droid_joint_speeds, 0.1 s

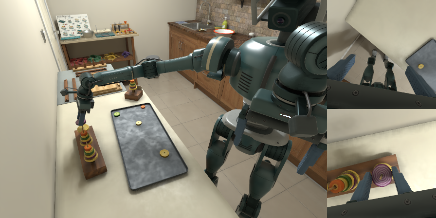R joints 41 66 -28 53 -114 70 3, 487 -680 129, 33 -16 -93, -44 -90 0, 44. L joints 122 21 -100 80 -61 97 -122, 474 81 403, 0 0 -100, 0 -100 0, 110. Torso joints 494. Base. Camera 807 68 690, -65 -49 -57, -60 80 0

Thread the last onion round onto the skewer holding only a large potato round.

[-0.10, -0.09, -0.02, -0.13, 0.01, -0.19, -0.05, 0.62, 0.00, 0.00, 0.00, 0.00, 0.00, 0.00, 0.00, 0.00, 0.000, 0.000, 0.000, 0.00]
